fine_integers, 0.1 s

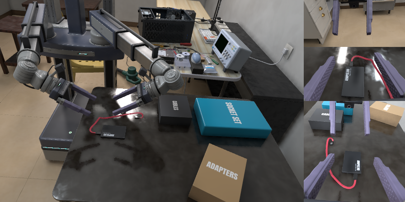R 621 232 140, 1 86 -50, 100 -1 0, 80. L 606 329 140, 10 -86 -50, -99 -12 0, 80. Camera 1250 420 674, -79 5 -61, -1 100 10
62074,23213,14020,-15941,-15792,-9136,8000,60637,32941,14015,16941,-15033,9747,8000

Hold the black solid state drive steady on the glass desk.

62050,23220,11265,-15942,-15797,-9132,8000,60602,32951,11474,16802,-14911,9880,8000
